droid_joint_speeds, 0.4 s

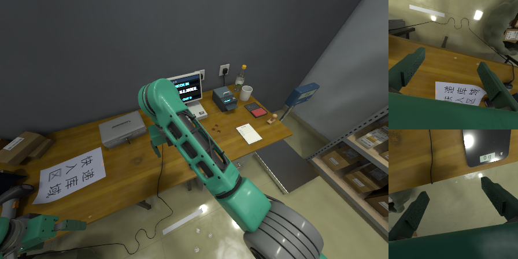R joints -19 19 83 11 119 149 138, 533 -53 251, 0 0 -100, 0 -100 0, 104. L joints 15 -29 93 54 106 164 91, 418 350 187, 0 0 -100, 0 100 0, 104. Torso joints 231. Camera 269 -30 697, 56 -24 -79, -39 -92 0

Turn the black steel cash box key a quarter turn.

[0.00, 0.00, 0.00, 0.00, 0.00, 0.00, 0.00, 0.00, -0.01, 0.00, 0.00, 0.00, 0.00, 0.00, 0.01, 0.00, 0.000]
